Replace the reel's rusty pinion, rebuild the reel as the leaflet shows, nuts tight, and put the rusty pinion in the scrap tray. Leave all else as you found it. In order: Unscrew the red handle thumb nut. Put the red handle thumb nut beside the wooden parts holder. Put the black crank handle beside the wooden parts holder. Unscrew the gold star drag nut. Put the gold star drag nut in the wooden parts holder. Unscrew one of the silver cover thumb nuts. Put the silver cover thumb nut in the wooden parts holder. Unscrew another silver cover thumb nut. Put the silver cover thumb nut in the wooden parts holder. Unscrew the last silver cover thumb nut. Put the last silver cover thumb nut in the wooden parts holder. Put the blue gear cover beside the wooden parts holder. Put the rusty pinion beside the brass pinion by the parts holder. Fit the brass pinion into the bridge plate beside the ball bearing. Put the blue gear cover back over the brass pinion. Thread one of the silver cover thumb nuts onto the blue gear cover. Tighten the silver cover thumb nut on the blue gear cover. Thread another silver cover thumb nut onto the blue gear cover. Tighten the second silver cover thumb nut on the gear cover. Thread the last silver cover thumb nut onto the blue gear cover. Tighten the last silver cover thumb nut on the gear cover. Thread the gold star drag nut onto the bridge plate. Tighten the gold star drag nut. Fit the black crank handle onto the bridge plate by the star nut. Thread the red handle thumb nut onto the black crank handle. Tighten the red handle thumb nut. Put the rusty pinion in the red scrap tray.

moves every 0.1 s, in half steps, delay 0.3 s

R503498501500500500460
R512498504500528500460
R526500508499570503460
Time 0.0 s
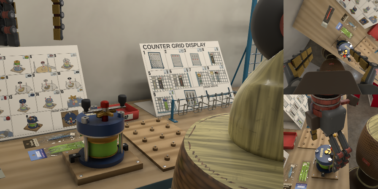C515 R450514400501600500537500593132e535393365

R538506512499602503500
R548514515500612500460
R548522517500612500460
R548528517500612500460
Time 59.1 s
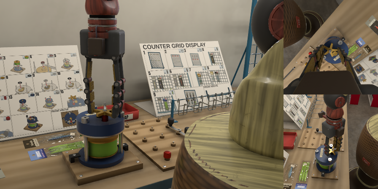C515 R483551412501600499401501514052e535399374

R504498499501434502500
R502496499501474502500
R502496499501496502500
hold
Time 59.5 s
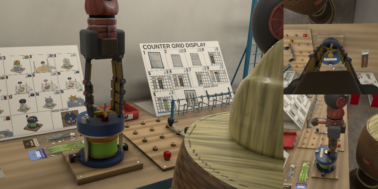C515 R483551411501600500419501442054e535399374

hold
hold
R501498502500544500500
R501498502500588500500
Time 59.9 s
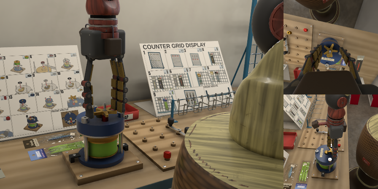C515 R484551411500600500426500433068e535399374

R501498502500612500500
R503496501501614502500
R503496501501612502500
R503496501498612501500
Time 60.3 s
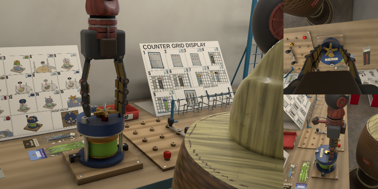C515 R483551412501600500410500457068e535399374

R503498503498612501500
R503498503500612500500
R504498501500612500500
R504496501500612500500
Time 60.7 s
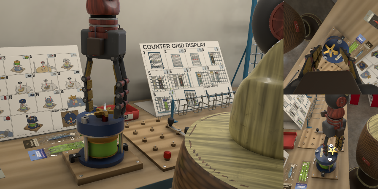C515 R483551412500600500410500544068e535399374

R504498501500612500500
R504498501500612500500
R504498499498612501500
R504496499498612501500
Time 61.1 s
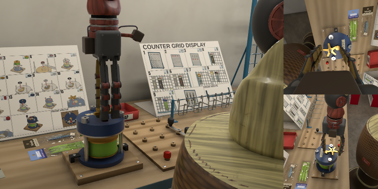C515 R484551412500600500468500595068e535399374

R504496499500612500500
R504498499500612500500
R504498499500612500500
R504498499500612500500
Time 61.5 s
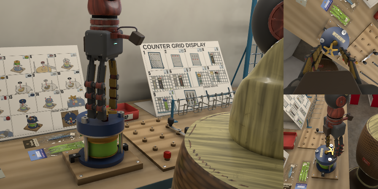C515 R484551412500600500545500589068e535399374

R501496497500612500500
R501496497498612501500
R501496497499612503500
R501498497500612500500
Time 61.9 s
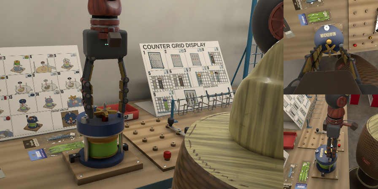C515 R484552412500600500592499540068e536399374

R503498497500612500500
R501498497500612500476
R501496497500612500500
R499496498500606500500
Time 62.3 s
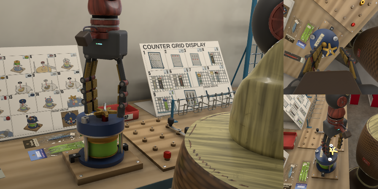C515 R484551412501600500588500453068e536399374

R500496500501568502500
R502498499501528502500
hold
hold
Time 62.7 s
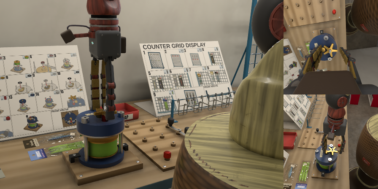C515 R484551411501600500532500405067e536399373

hold
hold
R502498499500454500500
R503498501500410500500
